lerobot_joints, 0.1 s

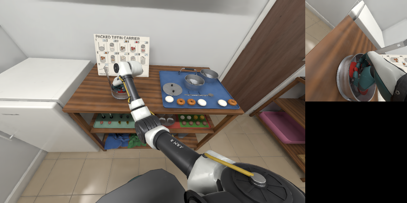R joints 59 -9 71 16 -91 -52, 684 -94 35, 17 -12 -98, 52 85 -1, 3, tips 17 33 106, 18 58 106, 6 44 68, -10 41 61, -21 40 55. Torso joints 233. Base. Head -25 40. Camera 135 -38 507, 60 -32 -73, -42 -91 6
{"j1.pos": 58.9, "j2.pos": -9.1, "j3.pos": 71.3, "j4.pos": 15.9, "j5.pos": -91.1, "j6.pos": -52.4, "grip.pos": 3, "thumb_x.pos": 17.4, "thumb_y.pos": 33.0, "thumb_z.pos": 105.8, "index_x.pos": 18.5, "index_y.pos": 58.3, "index_z.pos": 106.3, "middle_x.pos": 6.4, "middle_y.pos": 43.7, "middle_z.pos": 68.2, "ring_x.pos": -9.9, "ring_y.pos": 41.0, "ring_z.pos": 60.9, "little_x.pos": -21.1, "little_y.pos": 40.2, "little_z.pos": 55.4, "t1.pos": 232.6, "forward.pos": 0.0, "left.pos": 0.0, "turn_left.pos": 0.0, "pan.pos": -25.1, "tilt.pos": 40.0}

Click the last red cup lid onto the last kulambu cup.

{"j1.pos": 59.1, "j2.pos": -9.2, "j3.pos": 70.9, "j4.pos": 15.5, "j5.pos": -91.6, "j6.pos": -52.3, "grip.pos": 1, "thumb_x.pos": 17.5, "thumb_y.pos": 33.6, "thumb_z.pos": 105.7, "index_x.pos": 18.3, "index_y.pos": 55.8, "index_z.pos": 106.4, "middle_x.pos": 6.4, "middle_y.pos": 43.7, "middle_z.pos": 68.4, "ring_x.pos": -10.0, "ring_y.pos": 40.8, "ring_z.pos": 61.5, "little_x.pos": -20.7, "little_y.pos": 40.2, "little_z.pos": 55.4, "t1.pos": 232.5, "forward.pos": 0.0, "left.pos": 0.0, "turn_left.pos": 0.0, "pan.pos": -25.2, "tilt.pos": 40.0}
